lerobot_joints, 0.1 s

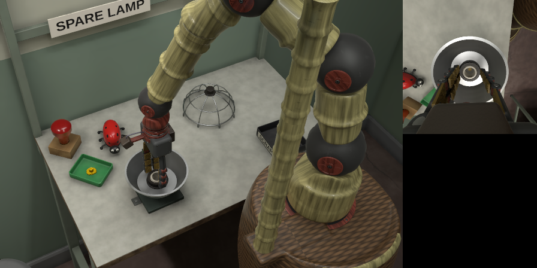R joints -43 9 40 108 1 23 130, 346 302 88, 0 1 -100, -100 -4 0, 55. Torso joints 265. Camera -504 625 1241, 60 -32 -74, -43 -90 4
{"j1.pos": -43.1, "j2.pos": 9.0, "j3.pos": 40.0, "j4.pos": 108.0, "j5.pos": 1.4, "j6.pos": 22.6, "j7.pos": 129.8, "grip.pos": 42, "t1.pos": 264.7}

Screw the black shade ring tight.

{"j1.pos": -43.2, "j2.pos": 9.1, "j3.pos": 40.0, "j4.pos": 107.9, "j5.pos": 0.3, "j6.pos": 22.9, "j7.pos": 154.6, "grip.pos": 49, "t1.pos": 264.7}
